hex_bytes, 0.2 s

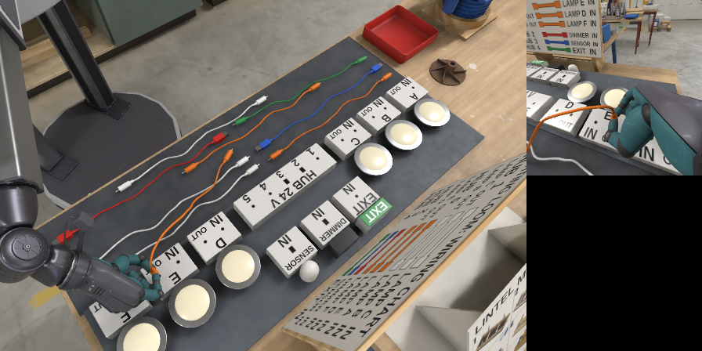R -193 698 182, 41 77 49, 63 15 -76, 0, tips 17 37 104, 19 58 103, 7 32 70, -8 28 67, -17 29 62. Base. Camera 769, 1 87 49, 100 -1 0

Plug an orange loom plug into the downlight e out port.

7FA80080C800800800FFF800800800800800800800800800800800800800800800800800800
